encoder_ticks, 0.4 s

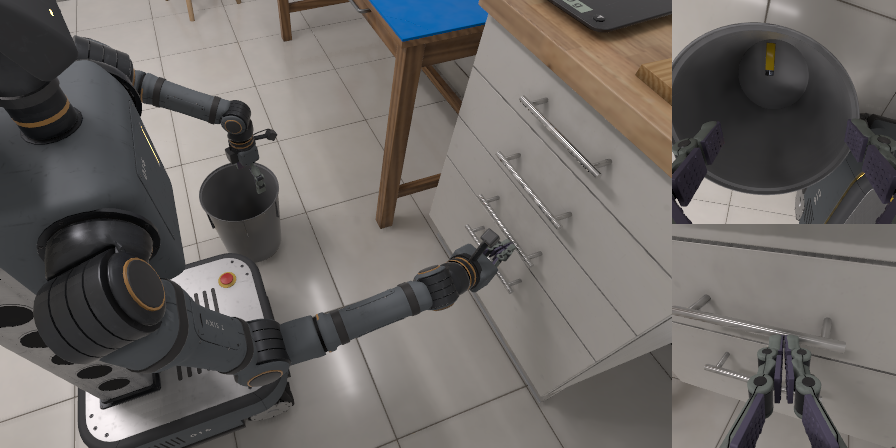R joints 19 0 79 31 -31 -32, 729 -158 496, 91 26 -31, 28 -96 0, 1. L joints -36 60 115 48 -69 40, 283 377 320, 0 0 -100, 29 -96 0, 106. Torso joints 300. Camera 240 -480 1235, 20 55 -81, 94 -34 0
2267,2051,2948,2404,1696,1678,1,1634,2726,3362,2595,1264,2504,106,300

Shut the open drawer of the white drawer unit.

2113,2063,3147,2377,1660,1722,57,1633,2727,3362,2596,1265,2505,106,300
